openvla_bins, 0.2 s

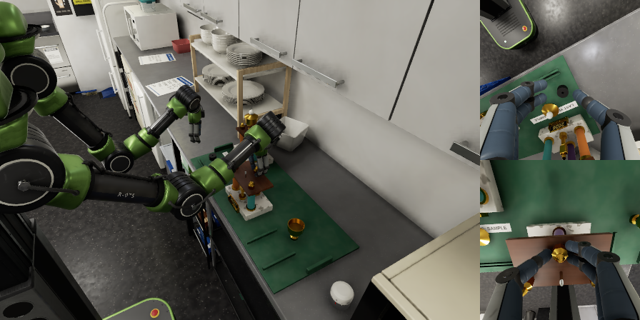R 63 37 1078, 2 79 61, 50 52 -69, 20, tips 0 -21 145, 12 17 147, -12 17 147. L -191 -106 1287, 0 79 62, 9 -61 78, 39, tips 0 28 145, 12 -28 147, -12 -28 146. Base. Camera 1856, -1 -78 -62

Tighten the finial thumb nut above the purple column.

128 128 128 127 64 77 40 128 128 128 128 128 128 128 128 128 128 128 128 128 128 128 79 128 128 128 128 128 128 128 128 128 128 128 128
